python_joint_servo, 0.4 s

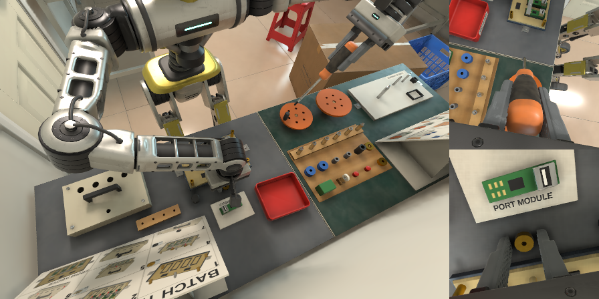R joints 93 25 -111 98 -90 71 -103, 427 -77 812, -1 0 -100, -9 -100 0, 32. L joints 96 75 -66 108 127 -100 -50, 350 271 1086, -4 -49 -87, -100 8 0, 29. Torso joints 357. Base. Camera 607 -212 1451, -40 26 -88, 48 88 5
right.servo_j([1.621, 0.431, -1.931, 1.706, -1.564, 1.232, -1.790])
right.gripper.move(0.032)
left.servo_j([1.677, 1.313, -1.151, 1.879, 2.220, -1.753, -0.880])
left.gripper.move(0.029)
torso.move(0.357)
base.move(0.000, 0.000, 0.000)

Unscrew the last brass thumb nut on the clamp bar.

right.servo_j([1.692, 0.456, -1.881, 1.748, -1.500, 1.302, -1.791])
left.gripper.move(0.001)
